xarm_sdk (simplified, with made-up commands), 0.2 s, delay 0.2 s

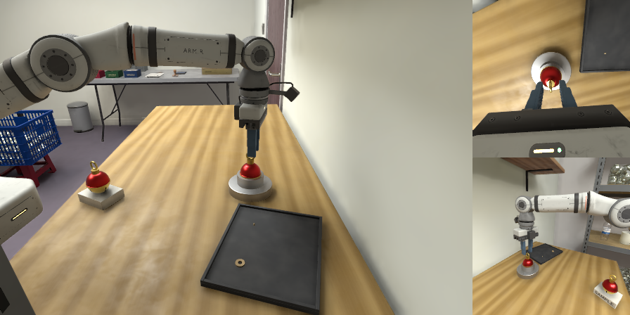R 751 262 993, -1 0 -100, -10 -99 0, 30. Camera 803 -369 1272, -13 89 -43, 99 14 -1
arm.set_servo_cartesian([751.2, 261.9, 992.6, -180.0, 0.3, -6.0])
arm.set_gripper_position(229)

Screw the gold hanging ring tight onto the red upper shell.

arm.set_servo_cartesian([743.0, 262.9, 977.2, -180.0, 0.2, -6.0])
